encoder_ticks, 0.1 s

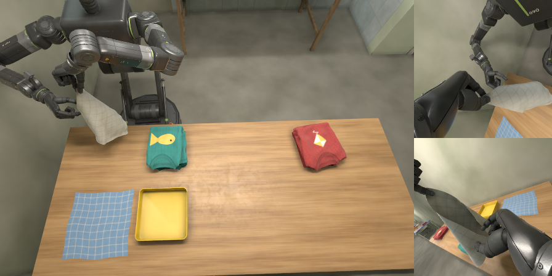R joints 71 68 -71 130 69 -19 92, 417 -71 270, -7 95 -31, 100 8 0, 18, tips 15 24 124, 16 70 126, 6 44 75, -10 40 66, -22 39 59. L joints 106 23 -58 81 117 -89 -56, 446 7 428, 32 -19 -93, 50 87 0, 0, tips 20 -41 125, 17 -52 126, 6 -45 63, -10 -43 56, -22 -42 51. Torso joints 271. Base. Camera 969 443 1074, -42 2 -91, 7 100 -1
2850,2820,1241,3524,2837,1836,3094,18,15,24,124,16,70,126,6,44,75,-10,40,66,-22,39,59,3254,2310,1385,2974,3381,1035,1409,0,20,-41,125,17,-52,126,6,-45,63,-10,-43,56,-22,-42,51,271,0,0,2048

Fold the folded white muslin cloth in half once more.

2815,2781,1283,3539,2718,1792,3206,17,15,24,124,15,70,126,6,44,74,-10,40,66,-21,39,59,3254,2310,1385,2974,3381,1036,1409,0,18,-69,112,22,-25,112,6,-45,63,-10,-43,56,-21,-41,51,271,0,0,2048
